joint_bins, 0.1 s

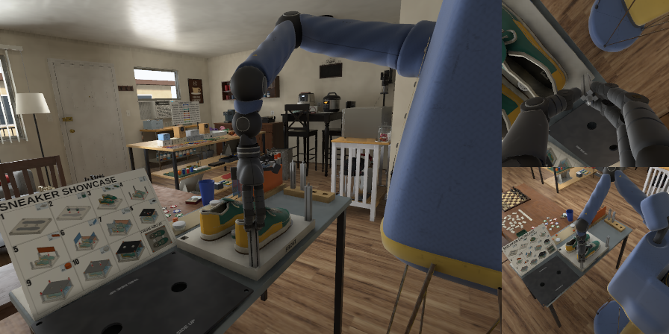R joints 110 8 -115 125 -59 5 64, 505 94 164, -3 3 -100, -76 65 4, 14, tips 0 -19 176, 15 18 177, -15 18 178. Torso joints 741. Base. Camera 54 610 476, 64 -74 -23, -76 -65 -4

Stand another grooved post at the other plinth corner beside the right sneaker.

128 128 128 128 128 128 128 1 128 123 130 128 132 129 128 132 130 128 128 128 128
